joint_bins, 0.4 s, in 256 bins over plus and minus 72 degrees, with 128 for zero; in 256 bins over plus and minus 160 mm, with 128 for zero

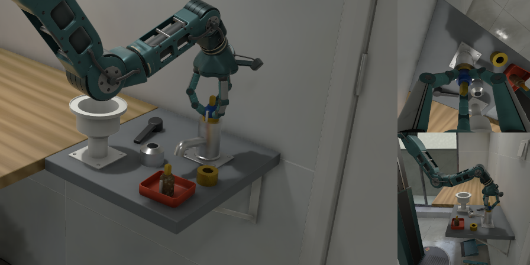R joints 1 26 86 8 -73 168, 585 8 1001, 2 0 -100, -98 -20 -2, 23, tips 0 -19 151, 17 10 151, -18 11 151. Torso joints 814. Base. Camera -416 -964 1606, 64 64 -43, 73 -68 8

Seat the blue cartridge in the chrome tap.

128 128 132 128 124 129 36 128 128 128 128 128 128 128 128 128 128 128 128 128
